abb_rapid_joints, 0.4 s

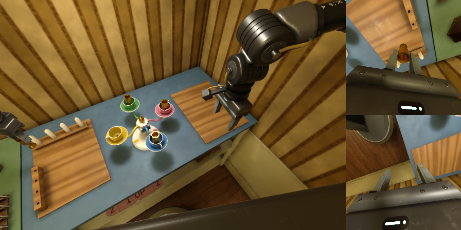R joints 113 35 -114 132 -70 7 -100, 410 -234 1081, 0 0 -100, 97 24 0, 70. L joints 94 61 -110 87 -74 3 100, 500 508 984, 1 0 -100, 28 96 0, 30. Torso joints 842. Base. Camera 122 -11 1529, 59 -10 -80, -16 -99 0
T_ROB_R: MoveAbsJ [112.7,35.2,-114.4,131.8,-69.8,6.6,-99.8], vmax, fine, tool0;
T_ROB_R: g_MoveTo 69.8;
T_ROB_L: MoveAbsJ [94.1,60.5,-109.6,87.2,-73.5,2.7,100.2], vmax, fine, tool0;
T_ROB_L: g_MoveTo 30.1;
Set_torso [842.5];
Set_base [0.0,0.0,0.0];

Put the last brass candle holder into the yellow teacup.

T_ROB_R: MoveAbsJ [112.8,35.3,-114.3,131.9,-69.8,6.6,-99.8], vmax, fine, tool0;
T_ROB_L: MoveAbsJ [99.1,52.0,-114.7,99.4,-71.5,2.8,117.6], vmax, fine, tool0;
T_ROB_L: g_MoveTo 0.0;
